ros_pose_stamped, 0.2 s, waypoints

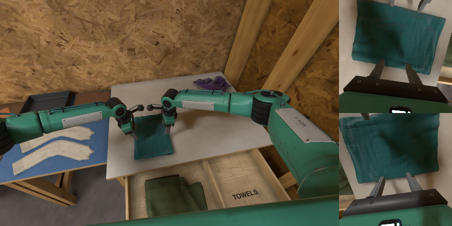R 620 -36 190, -2 13 -99, 99 11 -1, 62. L 601 124 191, 2 -25 -97, -99 -12 1, 62. Base. Head -6 49. Camera 134 -7 866, 65 -7 -76, -10 -99 0
right_pose: {position: {x: 0.6196, y: -0.0362, z: 0.1896}, orientation: {x: -0.665, y: -0.744, z: -0.041, w: 0.051}}
right_gripper: {position: 0.0616}
left_pose: {position: {x: 0.6012, y: 0.1239, z: 0.1910}, orientation: {x: 0.742, y: -0.659, z: 0.090, w: 0.087}}
left_gripper: {position: 0.0616}
base: {forward: 0.0000, left: 0.0000, turn_left: 0.000}
head: {pan: -0.101, tilt: 0.852}

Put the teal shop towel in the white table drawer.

right_pose: {position: {x: 0.6229, y: -0.0342, z: 0.1664}, orientation: {x: -0.666, y: -0.743, z: -0.042, w: 0.051}}
left_pose: {position: {x: 0.6042, y: 0.1217, z: 0.1677}, orientation: {x: 0.742, y: -0.658, z: 0.091, w: 0.087}}
